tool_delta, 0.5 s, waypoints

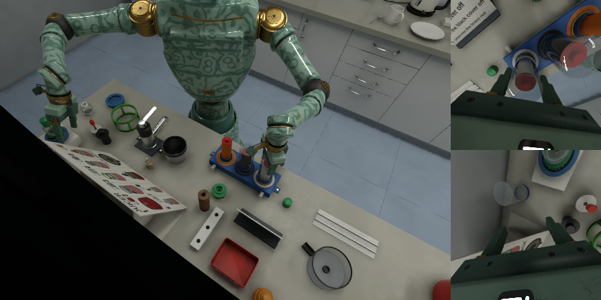R -553 721 568, -17 93 -32, 5 33 94, 80. L 170 759 461, -1 100 0, -19 0 98, 56. Base. Camera 898, 2 82 57, 100 -3 0

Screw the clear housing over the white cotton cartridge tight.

R500500499500500500500 L500500500499502496513 B500500500
